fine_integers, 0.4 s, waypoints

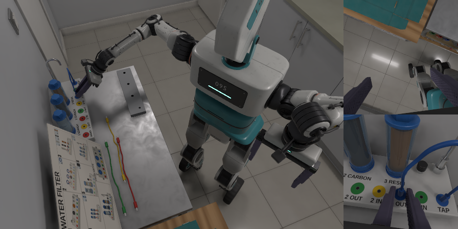R 375 -667 910, 62 -36 -70, -51 -86 -1, 23. L 326 296 1228, 0 0 -100, 0 -100 0, 128. Base. Camera 770 267 1962, -46 -36 -81, -63 78 0
37495,-66680,91043,26297,-7243,11041,2281,32559,29647,122832,-31415,-2,3,12800,0,0,0

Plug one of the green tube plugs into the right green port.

34137,-61990,91631,27905,-5742,9533,2281,32531,29658,122828,-31416,-3,-3,12800,1,2,0
